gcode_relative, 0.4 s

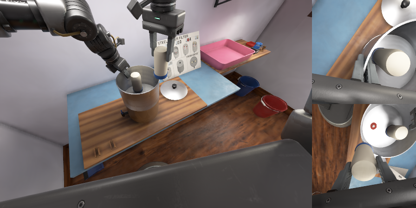R 468 -98 416, 0 -1 -100, 73 69 -1, 51. L 593 56 253, 22 -26 -94, -76 -65 0, 4. Base. Camera 122 -14 607, 58 -11 -81, -19 -98 0

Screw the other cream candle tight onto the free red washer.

T1 G91 G1 X1.8 Y67.3 Z-12.8 A0.3 B0.0 C11.0 S45.0
T2 G91 G1 X0.0 Y0.0 Z0.0 A0.0 B0.0 C0.0 S0.0
